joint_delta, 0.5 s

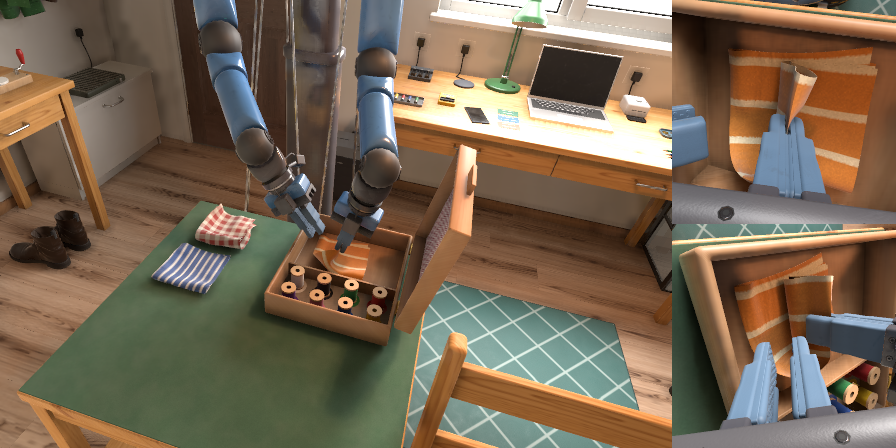R joints -39 15 60 35 -57 20, 397 168 855, -3 60 -80, -6 79 60, 16. L joints 16 0 80 15 -87 -21, 397 235 830, -3 -26 -97, 6 96 -26, 2. Torso joints 824. Base. Camera 1122 377 1465, -77 -17 -62, -28 96 8

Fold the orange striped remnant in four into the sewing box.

R524462605485432521500 L500500500500500500501 B500500500
